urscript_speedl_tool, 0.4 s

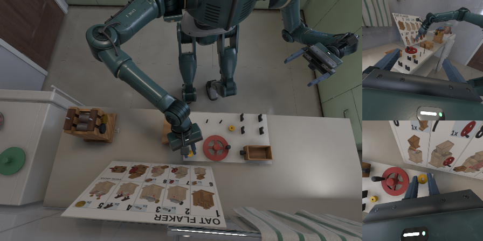R 18 649 65, 19 86 -47, -93 1 -36, 23. L 422 548 349, -87 7 -48, -47 10 87, 110. Base. Camera 739, -2 96 29, 100 2 0

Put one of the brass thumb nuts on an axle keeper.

speedl(in_tool([-0.035, 0.155, -0.166, -0.16, 0.00, 0.29]), a=5) # right
rq_move(226) # right
speedl(in_tool([0.000, 0.000, 0.000, 0.00, 0.00, 0.00]), a=5) # left
rq_move(0) # left
set_base([0.000, 0.000, 0.000])
